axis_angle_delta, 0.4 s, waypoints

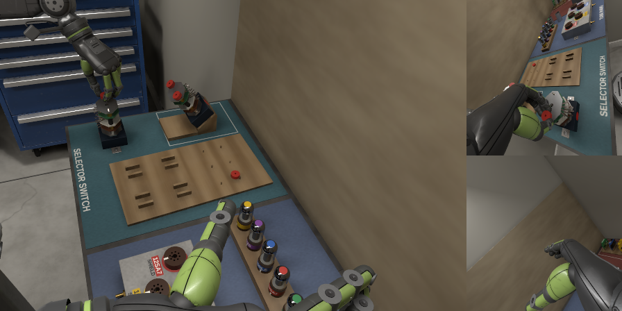R 447 -292 437, 82 55 -14, 57 -82 6, 96, tips 15 -12 123, 21 106 124, 4 106 125, -13 107 122, -28 104 102. L 362 413 124, 0 0 -100, -66 75 0, 11, tips 18 -34 123, 25 -60 125, 5 -60 124, -10 -40 61, -21 -40 55. Base. Camera 328 -418 684, 32 65 -69, 92 -37 9

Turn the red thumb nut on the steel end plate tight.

right position: 0.1 0.0 0.0; rotation: 0.04 0.11 0.99 0.5
left position: 0.1 0.0 0.0; rotation: 0.00 0.00 -1.00 28.4; gripper: 0.0; thumb: -0.3 -2.1 -0.8; index: -0.3 1.2 -0.4; middle: 0.2 0.8 -0.3; ring: 0.0 -0.1 -0.4; little: 0.0 -0.1 -0.3
base: 0.0 0.0 0.0
